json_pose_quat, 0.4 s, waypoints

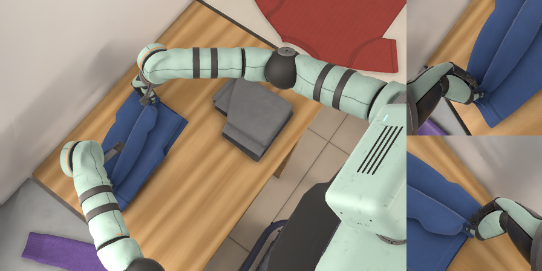R 658 -104 31, -34 2 -94, 94 -6 -34, 0, tips 14 35 103, 17 48 105, 3 48 104. L 614 148 30, -53 4 -85, -85 6 53, 1, tips 15 -33 104, 17 -48 105, 2 -46 104. Base. Camera 237 309 1177, 20 -32 -92, -84 -54 1
{"right": {"position": [0.658, -0.104, 0.031], "rotation": [0.128, -0.718, -0.674, 0.119], "gripper": 0.000, "thumb": [0.014, 0.035, 0.103], "index": [0.017, 0.048, 0.105], "middle": [0.003, 0.048, 0.104]}, "left": {"position": [0.614, 0.148, 0.030], "rotation": [0.187, 0.656, -0.703, -0.201], "gripper": 0.001, "thumb": [0.015, -0.033, 0.104], "index": [0.017, -0.048, 0.105], "middle": [0.002, -0.046, 0.104]}, "base": [0.000, 0.000, 0.000]}

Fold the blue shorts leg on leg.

{"right": {"position": [0.658, -0.103, 0.033], "gripper": 0.019, "thumb": [0.012, 0.023, 0.105], "index": [0.018, 0.055, 0.106], "middle": [0.004, 0.056, 0.105]}, "left": {"position": [0.614, 0.148, 0.033], "gripper": 0.019, "thumb": [0.012, -0.022, 0.104], "index": [0.018, -0.056, 0.105], "middle": [0.003, -0.055, 0.105]}}
